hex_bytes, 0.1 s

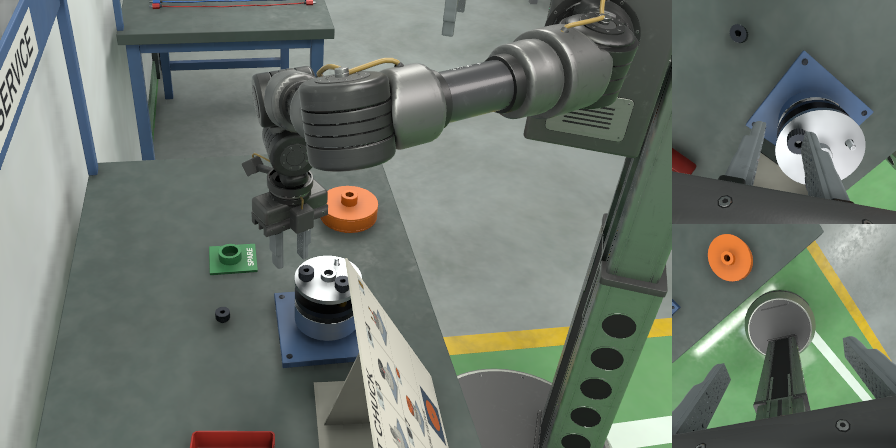R 237 547 1346, 0 100 0, 29 0 96, 110. L -47 790 940, 0 100 0, 83 0 56, 36. Base. Camera 957, 2 61 79, 100 -3 0

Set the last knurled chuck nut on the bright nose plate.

8008008008008008000008B47878D07FE7FF627AD1800800800
